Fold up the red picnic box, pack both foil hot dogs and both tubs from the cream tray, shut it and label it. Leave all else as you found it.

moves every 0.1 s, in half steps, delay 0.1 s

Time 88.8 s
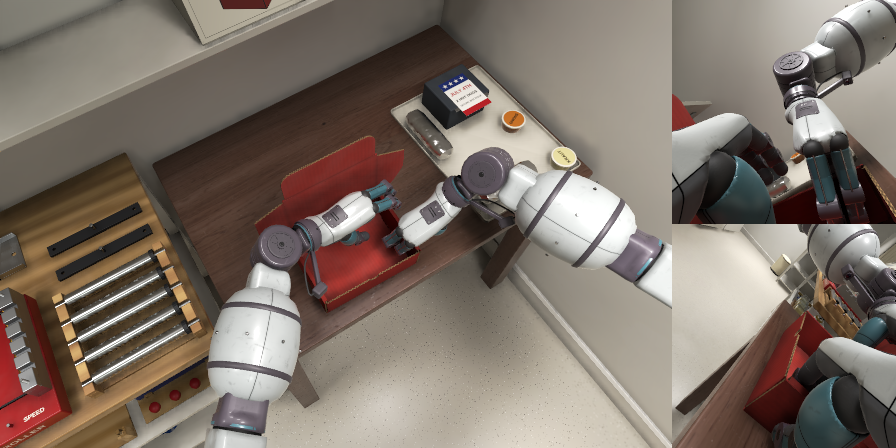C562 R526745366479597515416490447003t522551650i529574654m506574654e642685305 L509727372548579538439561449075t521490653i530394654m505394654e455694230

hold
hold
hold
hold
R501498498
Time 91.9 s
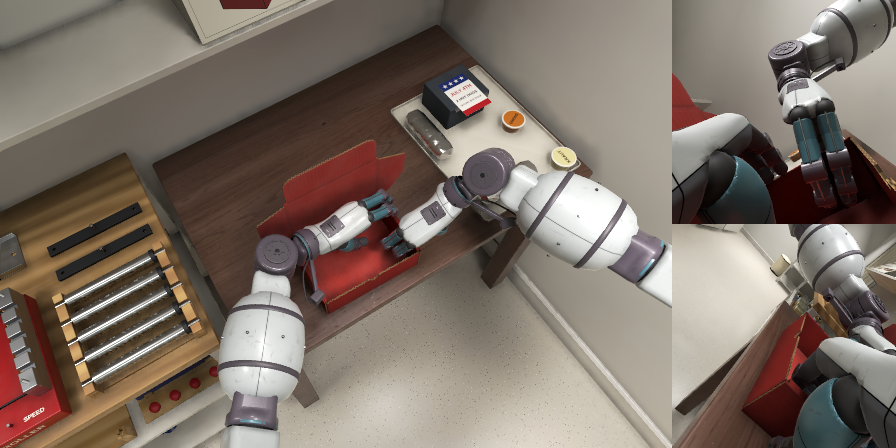C562 R526744366478597515416489447028t521535653i530584654m506584654e643685305 L508736373550577539440564452078t521491653i530393655m506393655e460695232

R499496502t500497500i500501500m500501500 L498496499i500501500m500502500
R502476501t500497500m500502500 L489458495494500507500t500495500i500502500
R502452499 L478416488491498510500t501494500i500503500
R503438497t500496500i500503500m500503500 L463396476491498512500t500493500i500504500m500502500
R504444493t500498500i500502500m500502500 L451416458488498513500t500493500i500505500m500503500
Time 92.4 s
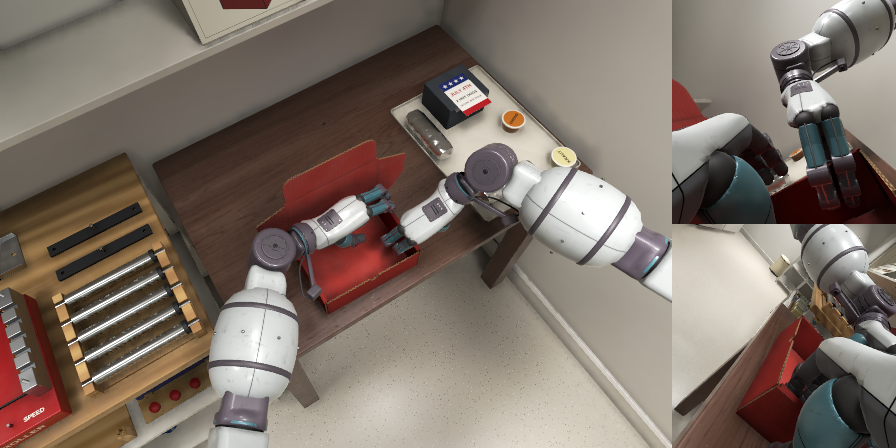C562 R527739366478596515416490447033t521531653i530585654m506585654e645684306 L506728372547580537438560450072t521487653i530395655m506394654e453692230

R505446495t500495500i500504500m500504500 L434452443489500511500t500502500i500501500e417464455
R507442498500504500500t500498500i500502500m500502500 L425482432489500510500t500502500i500501500
R518446501498516501500t500496500i500503500m500503500 L421504425489500510500m500502500
R533450507493528502500t500498500 L419508422491500510500t500499500i500501500
R541456515493536504500t500497500i500502500m500502500 L420510421491500512500t500498500i500501500m500501500
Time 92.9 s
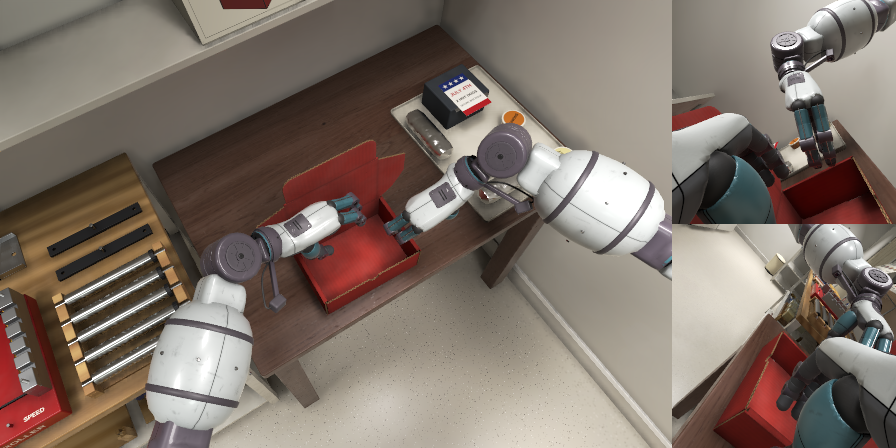C562 R529724365479597516413489451042t521527653i530589654m506589654e651679308 L488717356537588530433547443067t521485653i530398655m506398654e433684217

R544464520493538504500m500502500 L423516424489498511500t500492500i500505500m500502500e450474433
R546474529495538503500i500502500 L432532436492500508500t500499500i500501500m499500500e463480445
R546480537495536503500t501498500m500502500 L445550450492500506500t500493499i500505499m500504499
R545486541493536502500 L468554471t500503500i500499500m500501500
R544488543495538503500i500502500 L488542491
